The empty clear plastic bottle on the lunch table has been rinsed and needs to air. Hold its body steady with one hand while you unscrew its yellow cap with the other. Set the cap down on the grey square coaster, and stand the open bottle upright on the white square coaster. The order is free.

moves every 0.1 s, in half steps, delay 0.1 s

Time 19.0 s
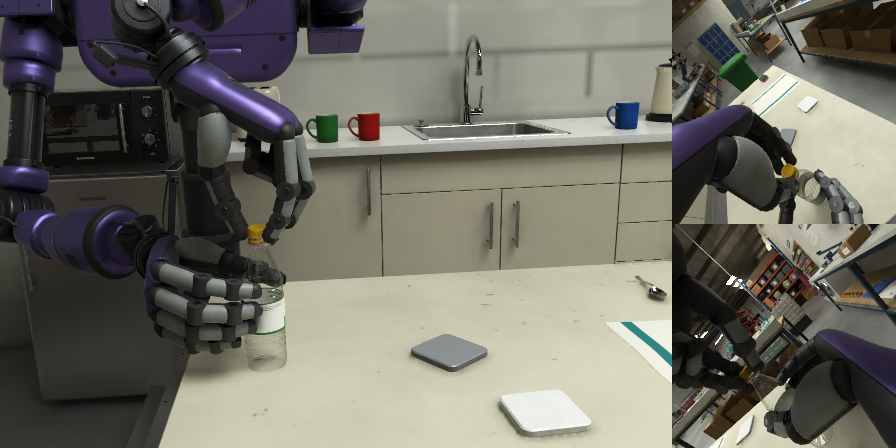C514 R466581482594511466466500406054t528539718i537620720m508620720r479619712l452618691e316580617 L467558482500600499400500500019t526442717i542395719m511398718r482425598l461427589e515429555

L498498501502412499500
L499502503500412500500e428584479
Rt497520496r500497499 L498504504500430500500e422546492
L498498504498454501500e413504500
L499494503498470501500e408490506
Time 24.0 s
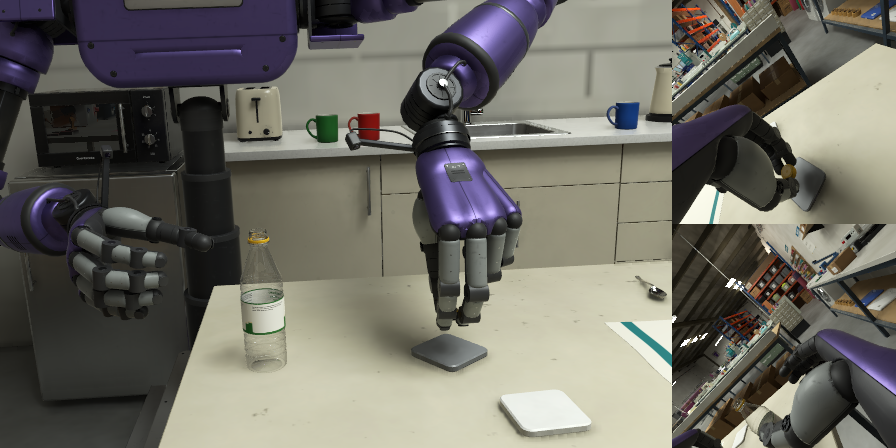C514 R434570493594511466466500406101t526518718i537645720m507645719r478646713l451649691e283577625 L538595485501600501482499598020t526443717i542396719m511398718r482425597l461427589e603461602

L501514502497498499500
Lt503475492i496517494m500507497
Lt502482495i497514496m500504499
Lt502483495
Li497514495
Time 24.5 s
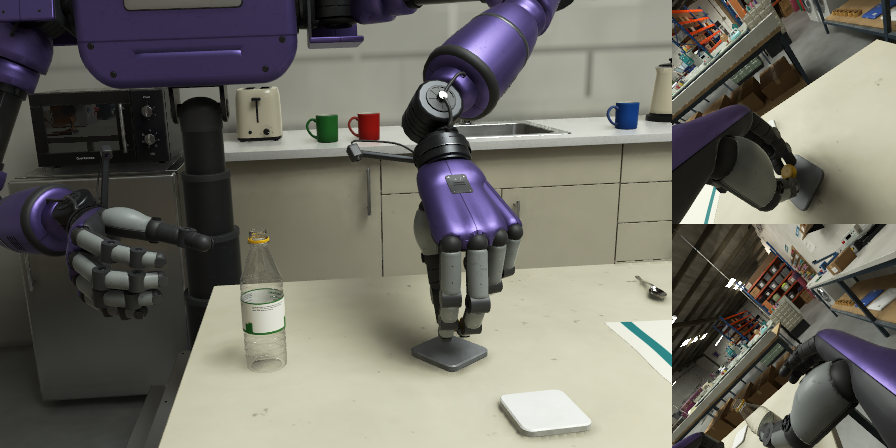C514 R434570493594511466466500406101t526518718i537645720m507645719r478646713l451649691e283577625 L538598485501600500481500598020t526443717i542396719m511398719r482425597l461427589e603463602

L501502504m500505498
L499504503
L499510503
L499514503
L501518504
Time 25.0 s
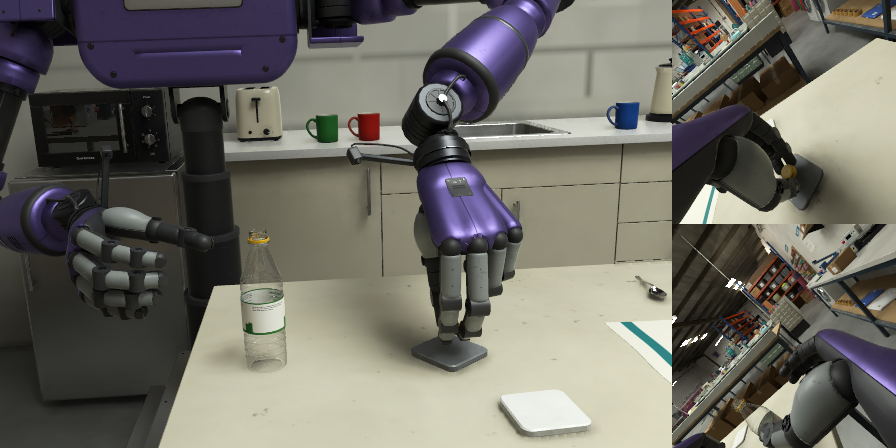C514 R434570493594511466466500406101t526518718i537645720m507645719r478646713l451649691e283577625 L538600485501600500481500598020t526443717i541396719m511398719r482425597l461427589e602464602

L501518502
L501512502
L499506503
hold
hold
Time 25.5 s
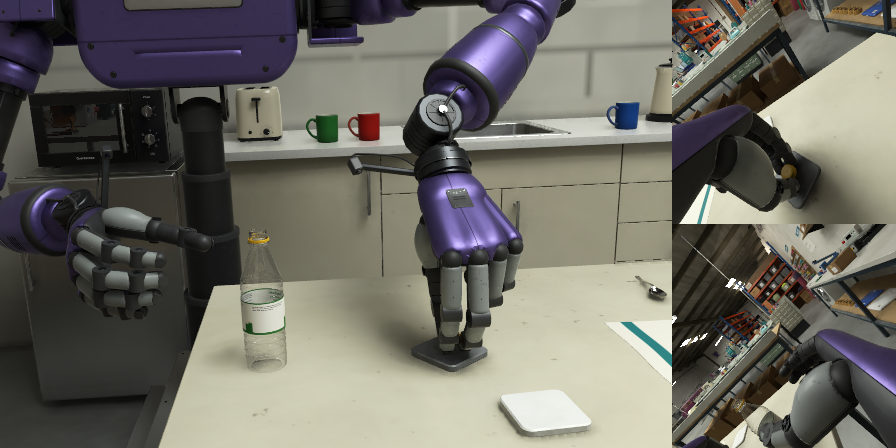C514 R434570493594511466466500406101t526518718i537645720m507645719r478646713l451649691e283577625 L538604485501600500481500598020t526443717i541396719m511398719r482425597l461427589e602467601

hold
hold
Lt502489497i498508497m500503498
L499498503500502500500t500498500i500501500m500501500l500500501
Lt500501500i500499500m500499500l500500501
L501498502500500500500t499502500i500498500m500497500l501500500
